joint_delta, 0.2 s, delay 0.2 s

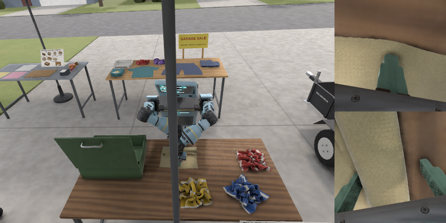R joints 146 7 -120 114 -76 58 6, 388 -3 17, 0 0 -100, -100 -1 0, 90. L joints 140 0 -125 75 -62 63 57, 556 -6 16, 1 1 -100, -10 -99 -1, 0. Torso joints 333. Base. Camera 1653 1 1265, -83 -6 -56, -4 100 -5

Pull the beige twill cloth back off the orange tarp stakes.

R499500500499501500498499 L494498498496497497500501 B500500500
